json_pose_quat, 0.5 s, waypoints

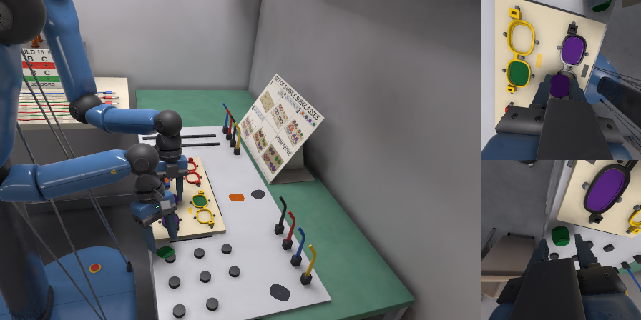R 319 -281 854, 17 -26 -95, 87 49 3, 54. L 363 -121 856, 1 -26 -97, -100 -4 0, 38. Base. Camera 253 -875 1503, 32 78 -54, 95 -30 13
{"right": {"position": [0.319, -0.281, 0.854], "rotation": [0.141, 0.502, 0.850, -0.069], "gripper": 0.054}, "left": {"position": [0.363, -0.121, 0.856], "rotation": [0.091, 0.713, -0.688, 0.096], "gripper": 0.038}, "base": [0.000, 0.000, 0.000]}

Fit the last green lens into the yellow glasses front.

{"left": {"position": [0.353, -0.125, 0.857], "rotation": [0.093, 0.698, -0.704, 0.094], "gripper": 0.000}}
